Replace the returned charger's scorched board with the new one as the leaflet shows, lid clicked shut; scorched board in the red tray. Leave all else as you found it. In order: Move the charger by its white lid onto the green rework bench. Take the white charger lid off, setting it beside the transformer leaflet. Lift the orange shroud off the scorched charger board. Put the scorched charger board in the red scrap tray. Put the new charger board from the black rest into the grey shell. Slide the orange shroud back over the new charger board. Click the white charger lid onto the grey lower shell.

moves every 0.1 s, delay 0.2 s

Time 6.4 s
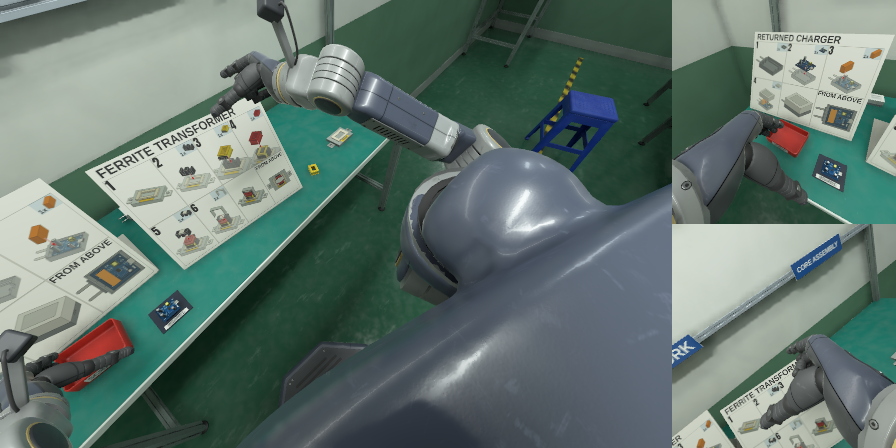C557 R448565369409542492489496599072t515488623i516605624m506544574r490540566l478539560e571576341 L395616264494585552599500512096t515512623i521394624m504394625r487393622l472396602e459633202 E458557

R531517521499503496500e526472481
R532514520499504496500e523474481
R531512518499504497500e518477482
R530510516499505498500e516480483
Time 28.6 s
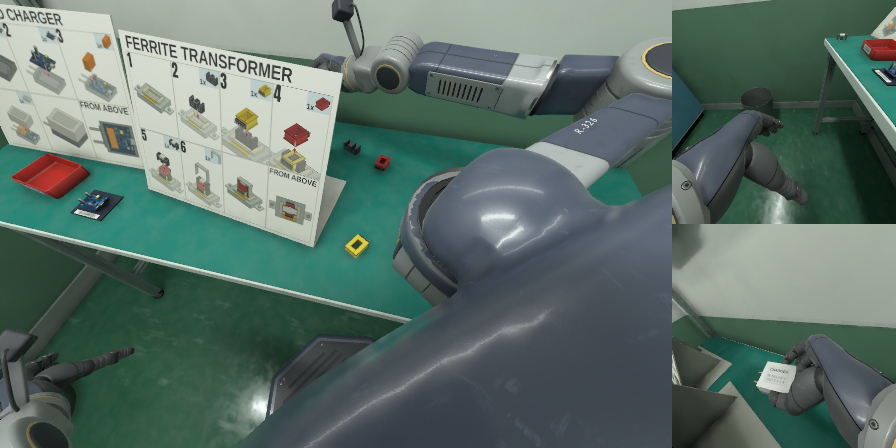C557 R478574388417556497496500600026t516518624i516573625m506545563r490543556l478541551e588542324 L395616264494585552599500512096t515512623i521394624m504394625r487393622l472396602e458633203 E458557

hold
R500499499
hold
hold
L500499499
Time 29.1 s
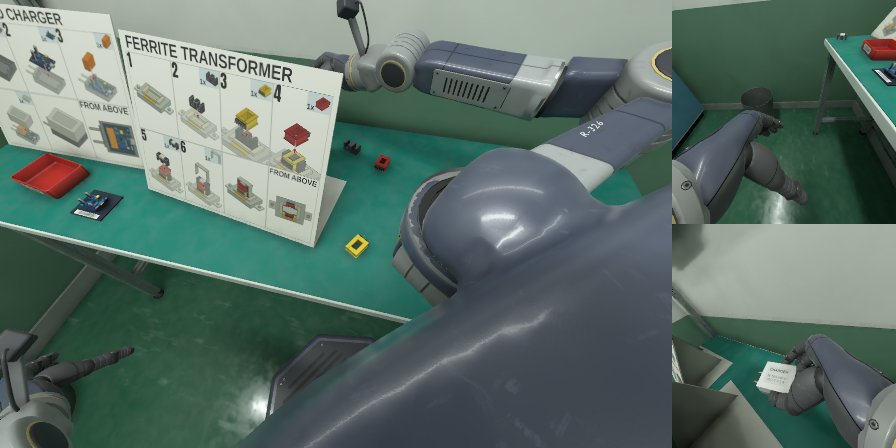C557 R478574388417556497496500600026t516518624i516573625m506545563r490543556l478541551e589542323 L395616264494585551599500512096t515512623i521394624m504394625r487393622l472396602e458633203 E458557

R500496499e500498500 L500497499e500497500
R500491499e500492500 L500492499e500492499
R500485499t504529492l500501500e500486500 L500486499e500486499
R500480499e500482500 L500481499e500482500
R500476498e500479500 L500477498e497480503
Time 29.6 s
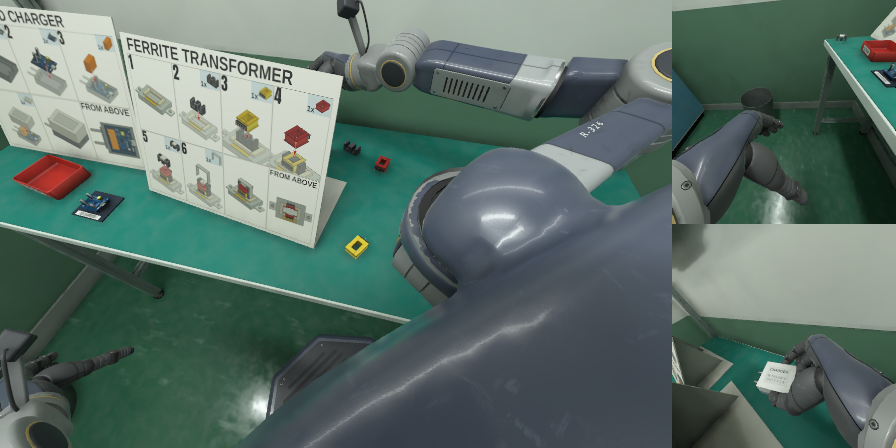C557 R478574388417556497496500600026t516518624i516573625m506545563r490543556l478541551e589542323 L395616264494585552599500512096t515512623i521394624m504394625r487393622l472396602e458633203 E458557

R500474498e500479500 L500474498e494481506
R500476499e500479500 L500477499e496481504
R500479499e500480500 L500480499e499481501
R500480498e500481500 L500480499e500480501
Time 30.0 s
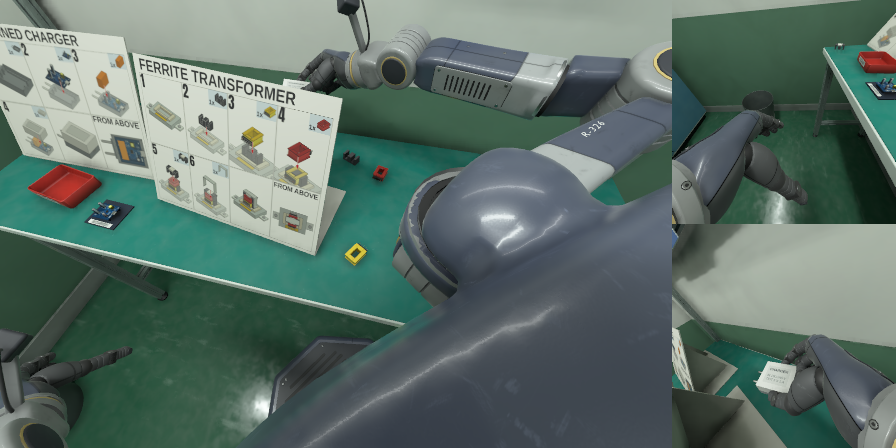C557 R478572388417556497496500600026t517518624i516573625m506545563r490543556l478542551e589541323 L395614264493585552599500512096t515512623i521394624m504394625r487393622l472396602e456632205 E458557

R500479498e500480500 L500479499e500480501
R500480499e500480500 L500481499e501480499
R500480499e500481501 L500481499e500480499
R500479498e500481500 L500480499e499480501
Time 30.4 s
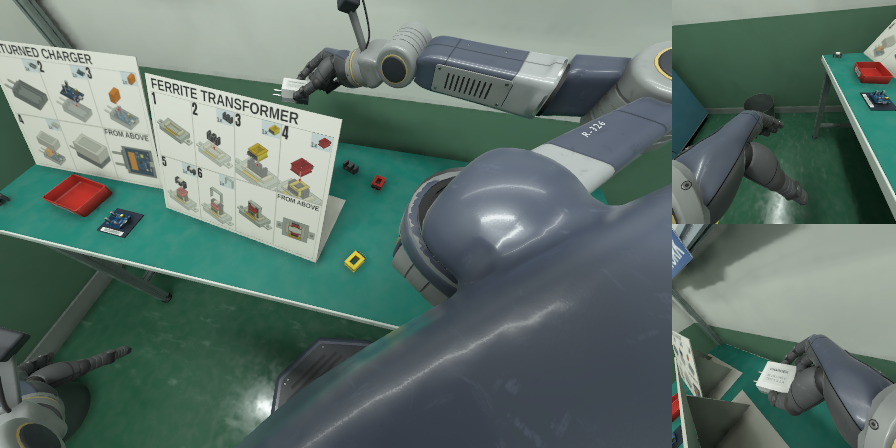C557 R478572388417556497496500600026t517518624i516573625m506545563r490543556l478542551e589541323 L395614264494585551599500512096t515512623i521394624m504394625r487393622l472396602e456632205 E458557

R500480498e500480500 L500480499e500480500
R500480499e500480500 L499481498e501480499
R500479499e500481501 L500481499e501480499
R500478498e500480500 L500480499e499480501
